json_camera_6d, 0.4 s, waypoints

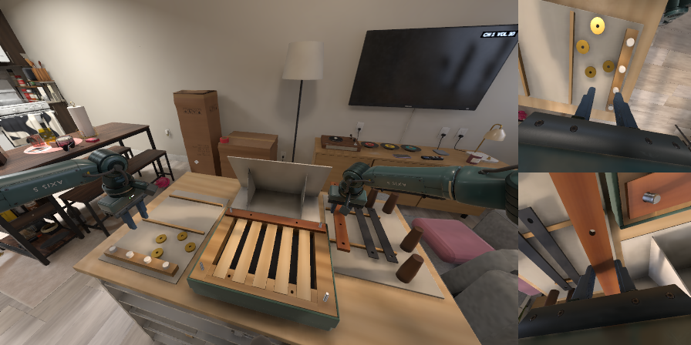R 306 147 661, 8 67 74, -96 -15 24, 35. L -379 150 542, -4 83 56, -29 53 -80, 34. Base. Camera 583, 0 -86 -52
{"right": {"position": [0.306, 0.147, 0.661], "rotation": [-0.268, 0.726, -0.633, -0.960, -0.146, 0.240], "gripper": 0.035}, "left": {"position": [-0.379, 0.150, 0.542], "rotation": [0.956, 0.196, -0.217, -0.289, 0.527, -0.799], "gripper": 0.034}, "base": [0.000, 0.000, 0.000]}

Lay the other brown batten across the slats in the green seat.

{"right": {"position": [0.248, 0.135, 0.605], "rotation": [-0.499, 0.672, -0.548, -0.853, -0.270, 0.446], "gripper": 0.000}, "left": {"position": [-0.377, 0.177, 0.540], "rotation": [0.998, -0.058, -0.038, 0.002, 0.572, -0.820], "gripper": 0.034}, "base": [0.000, 0.000, 0.000]}
